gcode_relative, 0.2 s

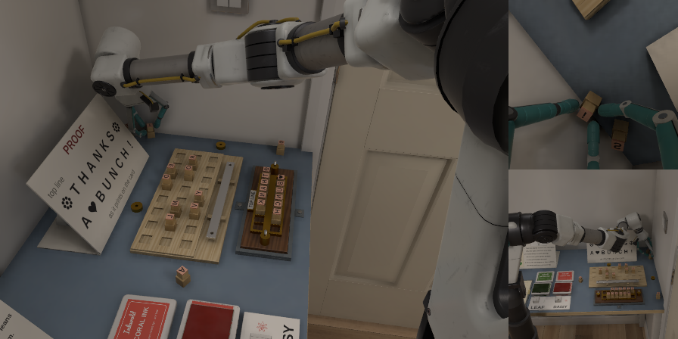R 469 -800 31, -2 -39 -92, 96 25 -13, 23, tips 0 -26 199, 11 7 199, -12 7 199. Base. Camera 233 159 691, -5 -77 -64, -100 3 5

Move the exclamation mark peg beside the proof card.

G91 G1 X0.0 Y0.0 Z0.0 A0.0 B0.0 C0.0 S20.6
M100 (thumb) 0.0 4.5 0.0
M100 (index) -3.8 -2.5 -0.1
M100 (middle) 3.6 -2.5 -0.1
